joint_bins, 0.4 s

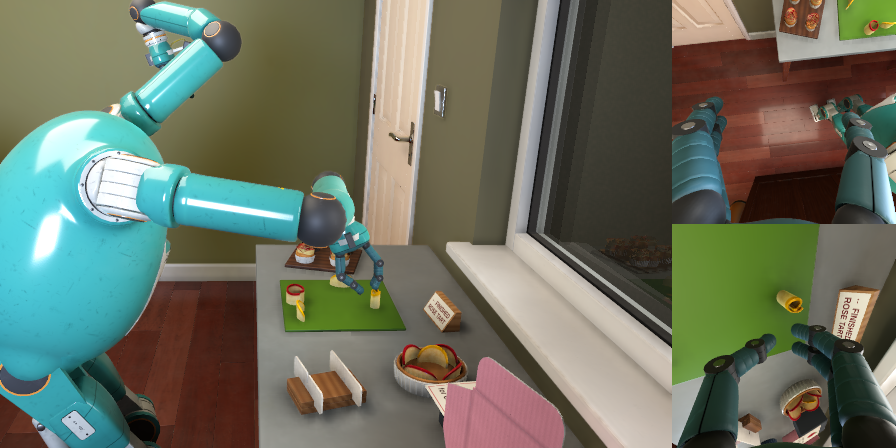R joints 96 50 -71 102 60 -93 85, 569 -145 75, 35 -22 -91, 91 -18 39, 16, tips 0 -18 146, 12 16 147, -12 16 147. L joints 152 24 67 119 52 115 126, 244 429 415, 35 -14 -93, -38 -92 0, 126, tips 0 75 145, 12 -74 147, -12 -74 147. Torso joints 411. Base. Camera 15 -1357 634, 35 89 -30, 94 -35 5

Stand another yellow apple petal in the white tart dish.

144 104 114 113 134 125 83 34 128 128 128 128 128 128 128 128 128 128 128 128 128 128 128 128 255 128 128 128 128 128 128 128 128 128 128 128 128 128
